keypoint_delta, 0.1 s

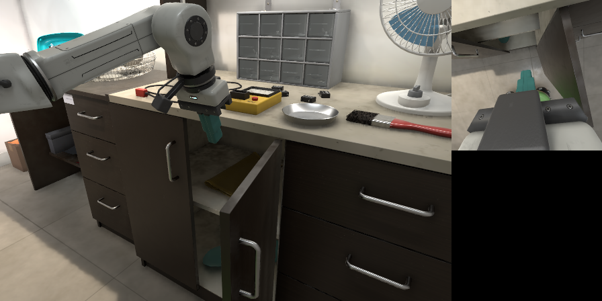R -28 233 594, 19 94 28, 83 0 -56, 0. Camera 1018, -1 41 91, 100 2 0

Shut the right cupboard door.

R542492464498501494498501494
